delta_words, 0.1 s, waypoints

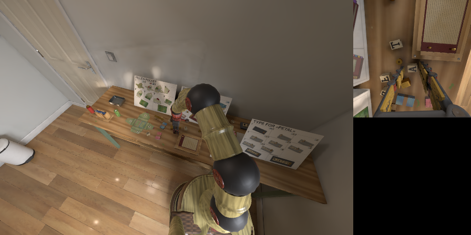R 3 891 511, 0 100 -1, -21 0 -98, 45. Base. Camera 927, 0 81 58, 100 0 0

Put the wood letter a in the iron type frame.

R near 1 cw 1 close 18 B500500500
